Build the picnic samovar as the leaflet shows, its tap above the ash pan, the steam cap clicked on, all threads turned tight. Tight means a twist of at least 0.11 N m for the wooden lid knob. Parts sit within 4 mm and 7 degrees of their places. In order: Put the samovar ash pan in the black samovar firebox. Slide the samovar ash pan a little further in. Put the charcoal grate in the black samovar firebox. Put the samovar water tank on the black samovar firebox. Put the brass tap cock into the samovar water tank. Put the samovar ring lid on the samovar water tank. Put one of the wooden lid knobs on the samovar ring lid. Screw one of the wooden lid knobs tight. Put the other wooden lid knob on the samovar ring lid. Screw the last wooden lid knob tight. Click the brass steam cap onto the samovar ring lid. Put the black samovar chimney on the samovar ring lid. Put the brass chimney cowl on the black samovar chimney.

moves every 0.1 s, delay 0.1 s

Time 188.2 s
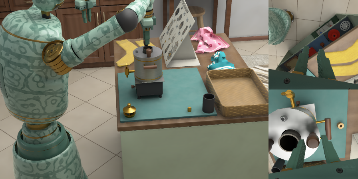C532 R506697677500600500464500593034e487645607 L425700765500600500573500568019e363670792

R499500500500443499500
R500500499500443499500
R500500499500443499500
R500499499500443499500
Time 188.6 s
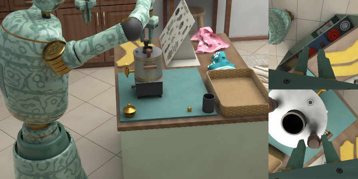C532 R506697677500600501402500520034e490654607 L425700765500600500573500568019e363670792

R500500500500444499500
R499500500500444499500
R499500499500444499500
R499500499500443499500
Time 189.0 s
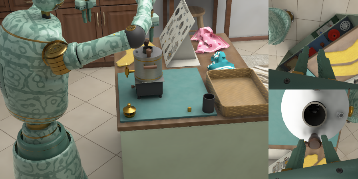C532 R506697677500600501422500438034e493662609 L425700765500600500573500568019e363670792

R500500500500443499500
R500500500500442499500e501507503
R499500500500443499500e500501501
R499499499501443499500e500500499
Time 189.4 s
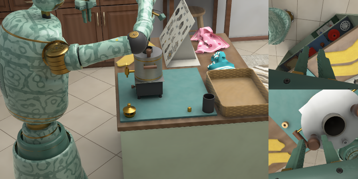C532 R506697677500600500498500400034e493666610 L425700765500600500573500568019e363670792

R499499500501443499500e500499499
R500500500500443499500e500501501
R500500500500443499500e500501501
R500499499501442499500e500498498
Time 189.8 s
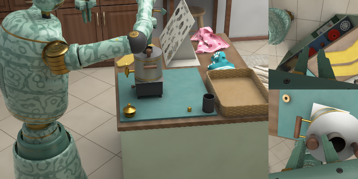C532 R506697678500600500568500427034e493666611 L425700765500600500573500568019e363670792

R499499499501442499500e500500498
R499499500501443499500e500501500
R499499500500444499500e500504501
R500500499500443499500
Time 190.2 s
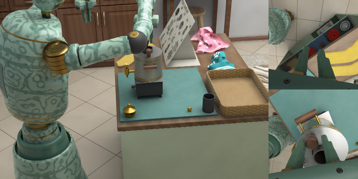C532 R506697677500600500599500516034e493666610 L425700765500600500573500568019e363669792

R500500499500446499466
R500500500500468499500
R499500500500490500500
R499500500500499500500
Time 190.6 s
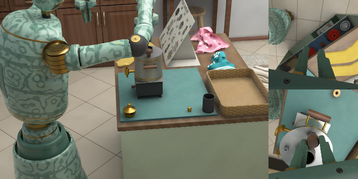C532 R506697677500600500578500563025e494671612 L425700765500600500573500568019e363670792

hold
hold
R500500500500525500500
R499500500500549501500
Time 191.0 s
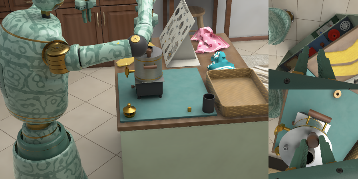C532 R506697677500600500591500541025e494669612 L425700765500600500573500568019e363670792

R499500500500556501500
R499500500500557501500
R500500500500557501500
R500500500500556501500
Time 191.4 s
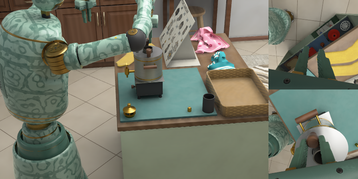C532 R506697677501600501590500456025e492661608 L425700765500600500573500568019e363670792

R500500500500556502500
R500500500500557502500
R500500500500557501500
R500500500500556501500
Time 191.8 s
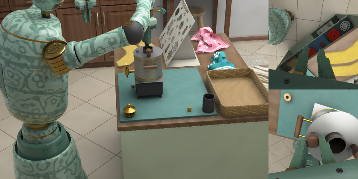C532 R506697678500600501524501403025e490652607 L425700765500600500573500568019e363670792

R499500499500556501500
R499500499500557501500
R499500500500557502500e490478503
R499500500500556502500
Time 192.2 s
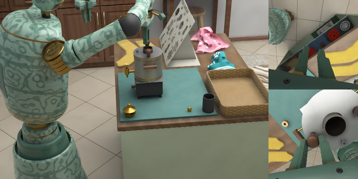C532 R506697678500600501451501413025e486643608 L425700765500600500573500568019e363669792

R499500500499557501500
R499500499499556501500e493488504
R499500499500557501500e496493503
R499500499500557502500e499498501
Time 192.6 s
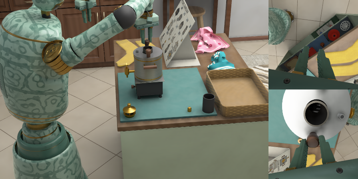C532 R506697678501600501400501494025e483637609 L425700766500600500573500568019e363670792

R499500499500556502500e501502500
R499500499500556502500e501502500
R498500499500557502500e500500500
R498500499500556502500e501501500
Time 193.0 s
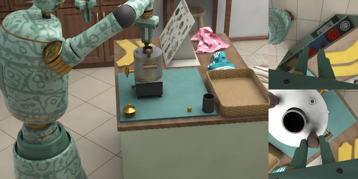C532 R506698677500600501424500564025e483637609 L425700766500600500573500568019e363670792

R498500500500557501500e502503500
R499500500500557501500e500500500
R499500500500557501500e500500500
R499500500500553501510e500500500
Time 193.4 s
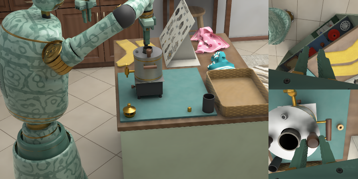C532 R506698677501600500501500600025e483637609 L425700765500600500573500568019e363670792

R499500500501533501509
hold
R499498500500501500500
R499499500500496500500
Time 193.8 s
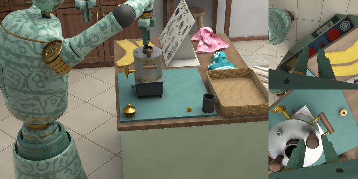C532 R506698677500600501530499596034e482637609 L425700765500600500573500568019e363670792

R500499500500477500500
R500499499500456499500
R500500499500447499500
R500500499500446499500
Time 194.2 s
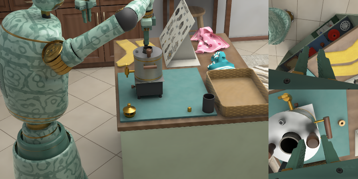C532 R506698677500600500464500593034e486643608 L425700765500600500573500568019e363670792

R500500499500447499500
R500500499500448499500
R500500500500446499500
R499500500500447499500
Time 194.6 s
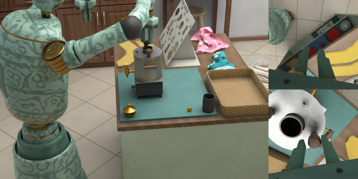C532 R506698678500600501407500538034e489651607 L425700765500600500573500568019e363670792

R499499499500447499500
R500499499500446499500
R500500500500446499500
R500500500500447499500
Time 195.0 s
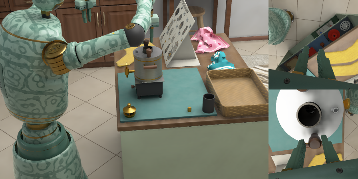C532 R506697677500600501406500466034e492659608 L425700765500600500573500568019e363670792

R499500499500447499500
R499500499500447499500
R500500500500446499500e502512504
R500500500500446499500e501505502
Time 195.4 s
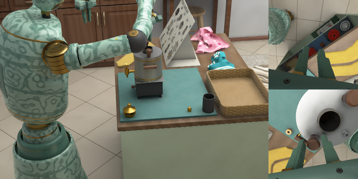C532 R506698677500600500471500404034e493666610 L425700765500600500573500568019e363670792

R499500500500447499500e500500500
R499499500501447499500e500500500
R499499499501446499500e500500499
R500500499500447499500e500500500
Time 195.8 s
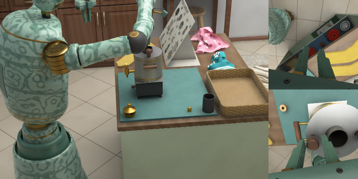C532 R506698677500600501542501409034e493666610 L425700765500600500573500568019e363670792

R500500500500448499500e500501501
R499499500501451499466e500500499
R499499499501469499500
R500499499500490500500
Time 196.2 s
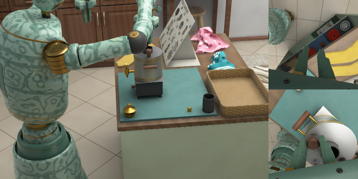C532 R506698678500600501589500454024e493666610 L425700766500600500573500568019e363669792

R500500499
hold
hold
R499500499500523500500
R499500499499545501500
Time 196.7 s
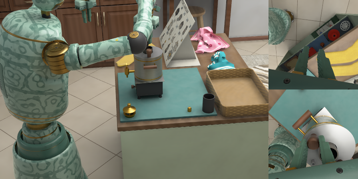C532 R506698678500600501587500451024e493665609 L425700766500600500573500568019e363670792

R499500499499552501500
R499499500500553501500
R499499500500554501500
R499500500500553501500
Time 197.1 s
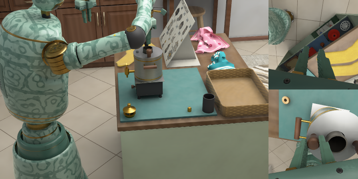C532 R506698677500600501526501404024e491656608 L425700765500600500573500568019e363670792

R499500500500553501500
R499500500500553501500
R499500500500552501500
R499500500500552501500
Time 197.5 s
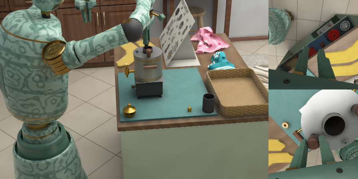C532 R506698677501600501439501420024e488649607 L425700765500600500573500568019e363670792

R499500500499553502500
R500500501500548502500
R500499501500530501500
R499499500500510500500
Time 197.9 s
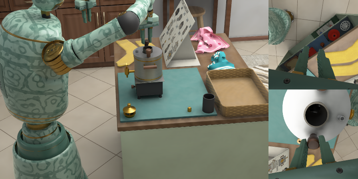C532 R506698677500600501404500472024e486642608 L425700765500600500573500568019e363670792

hold
hold
hold
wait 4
R499499501500508500500
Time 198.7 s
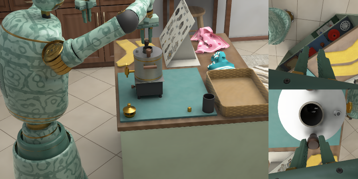C532 R506698677500600501403500476024e486642608 L425700765500600500573500568019e363670792

R499499501500515500500
R499499500500518501500e495491503
R499499500500518501500
R499499500500518500500
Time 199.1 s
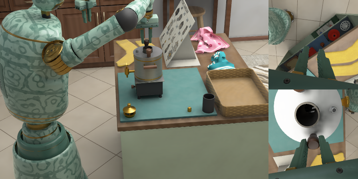C532 R506698678500600501400500498024e484639608 L425700765500600500573500568019e363670792

R499499500500518500500
R499499500500518501500
R499499500500517501500e501501501
R499499500500513501500
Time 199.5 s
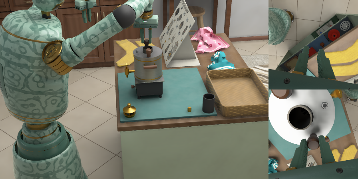C532 R506698678500600500403500525024e483638609 L425700765500600500573500568019e363670792

R499499500500509501500
R499499500500507500500
R498499500500506500500
R498499500500506501500
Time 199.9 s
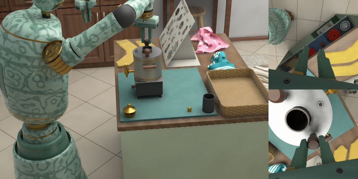C532 R506698678501600500407500538024e483637609 L425700765500600500573500568019e363670792

R499499500500499500500
hold
hold
hold
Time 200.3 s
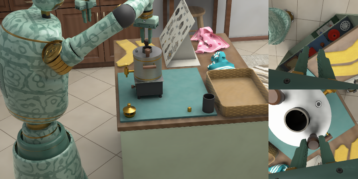C532 R506698678500600500408500538024e483637609 L425700765500600500573500568019e363670792

hold
R499499499500498500500
R499499498500496500500
R499499498500496499500
hold
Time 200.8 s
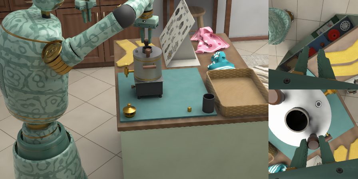C532 R506698677500600500406500535024e483638608 L425700765500600500573500568019e363670792

R499499499500499500500
hold
hold
R499500499500500500510
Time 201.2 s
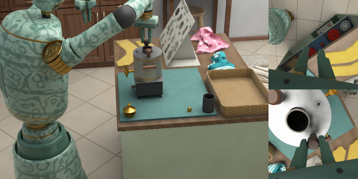C532 R506698677500600501406500533024e483638608 L425700765500600500573500568019e363670792

hold
R500499500
R500499500
hold
hold
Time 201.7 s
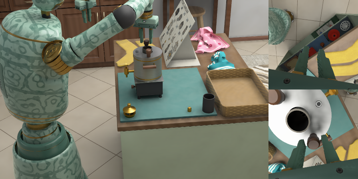C532 R506698677500600501406500533034e483638608 L425700765500600500573500568019e363670792

R500491499500501500500
R502482497500502500500
R508482490500505500500
R516487481500508500500e502502489
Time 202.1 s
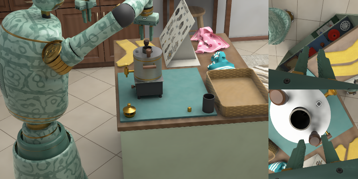C532 R509691674500600501408500539034e482636607 L425700766500600500573500568019e363670792

R528492469500511500500e504507480
R537497460500513500500
R539507457500514500500
R537518458500513500500
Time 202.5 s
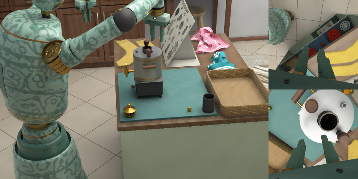C532 R522691659500600501416500554034e484640598 L425700765500600500573500568019e363670792

R535528458499512500500e509525477
R531535460499511500500e510529479
R527540463500511499500
R525543465500510499500
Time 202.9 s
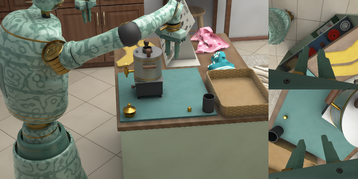C532 R538709640500600500428500569034e488651588 L425700765500600500573500568019e363669792

R523547466500509499500
R521549468500509499500
R519549470500508500500
R517551472500507500500
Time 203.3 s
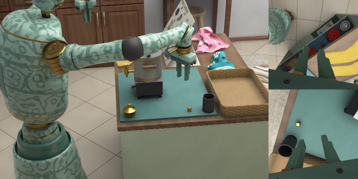C532 R546728627499600500436500577034e490664583 L425700765500600500573500568019e363669792

R514550478500507499500e503524498
R510545484500507499500e502521500
R505531492500504499500e502515502
R502518497
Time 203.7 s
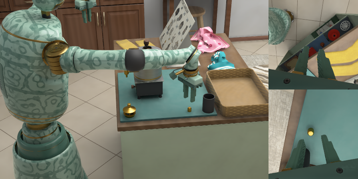C532 R551747620499600500444500583034e491673583 L425700765500600500573500568019e363670792

R500509499
R499505500
hold
hold
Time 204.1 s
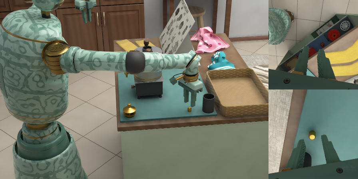C532 R551750620500600500444500583034e492675584 L425700765500600500573500568019e363669792

R500499500
hold
R500501500
R500507499500501500500
R500514498
R500517499
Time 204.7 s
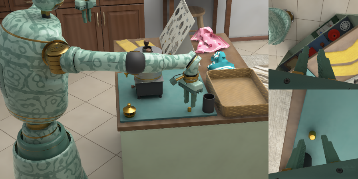C532 R551752619500600500444500583034e492677584 L425700765500600500573500568019e363669792

R500515500501500500500
R500508500
R499503500
hold
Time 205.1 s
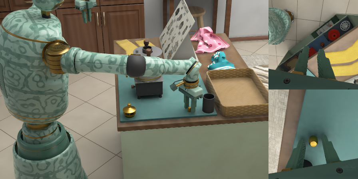C532 R551758619500600501444499583034e492679585 L425700765500600500573500568019e363669792

R499499500500500500466
R500499500
hold
hold
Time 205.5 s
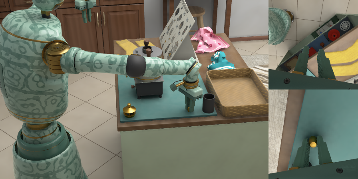C532 R551758619500600501444499583017e492679585 L425700765500600500573500568019e363669792

hold
hold
R498487501
R495474504
R489461509
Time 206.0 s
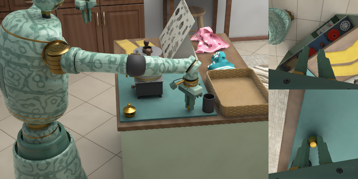C532 R550750621500600501444500583017e492676583 L425700765500600500573500568019e363669792

R484452514e495470492
R479448519e494467494
R476448522e494468498
R475449524e493470500
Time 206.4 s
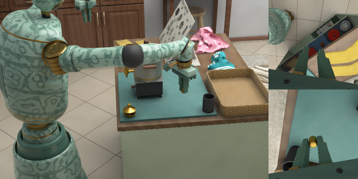C532 R541728630501600501445500583017e489662580 L425700765500600500573500568019e363669792

R474449524500499501500
R473449524
R473450525
R471451525
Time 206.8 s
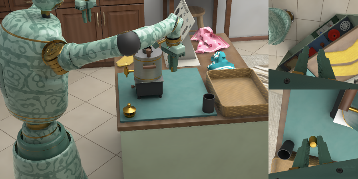C532 R531709639501600501444500583017e486650581 L425700765500600500573500568019e363669792

R469452525
R466455527
R461462529
R455474531
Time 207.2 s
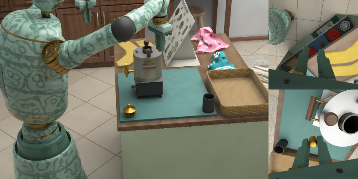C532 R516690650501600501444500583017e481638586 L425700765500600500573500568019e363669792

R452486531500499501500e494486513
R457498527
R466506522
R478509514
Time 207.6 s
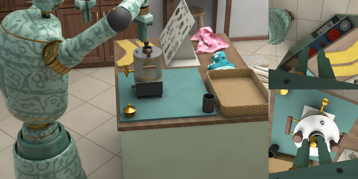C532 R497688663501600500444500583017e479633592 L425700765500600500573500568019e363670792

R488509506
R496507502
R499504501
hold
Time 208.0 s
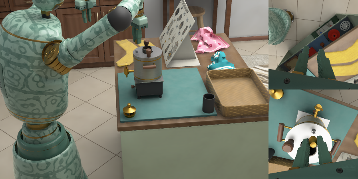C532 R495691664500600501444499583017e479634592 L425700765500600500573500568019e363670792

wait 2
R500500499
hold
R500500499
R500500499
R500500499
hold
